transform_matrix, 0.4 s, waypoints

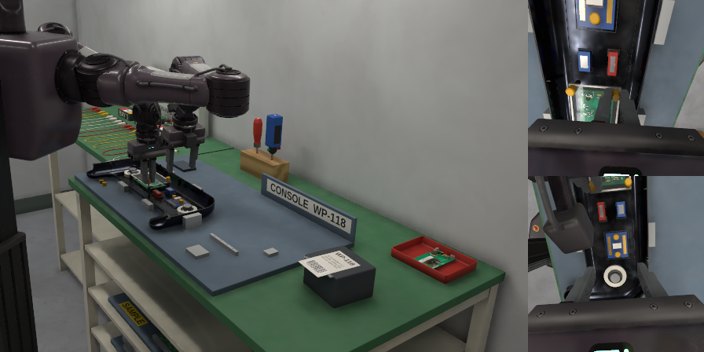R 333 -301 145, 10 14 -98, 81 -58 0, 62. L 391 -164 65, 0 0 -100, -81 58 0, 12. Base. Camera -1024 -943 664, 90 26 -34, 29 -95 4
right matrix: 0.574 0.813 0.101 0.333 0.801 -0.582 0.140 -0.301 0.173 0.000 -0.985 0.145; gripper: 0.062
left matrix: -0.584 -0.812 0.001 0.391 -0.812 0.584 0.003 -0.164 -0.004 0.001 -1.000 0.065; gripper: 0.012
base: 0.000 0.000 0.000

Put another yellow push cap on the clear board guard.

right matrix: 0.574 0.813 0.101 0.333 0.801 -0.582 0.141 -0.301 0.173 0.000 -0.985 0.145
left matrix: -0.585 -0.811 0.001 0.391 -0.811 0.585 0.003 -0.164 -0.003 0.001 -1.000 0.057; gripper: 0.000
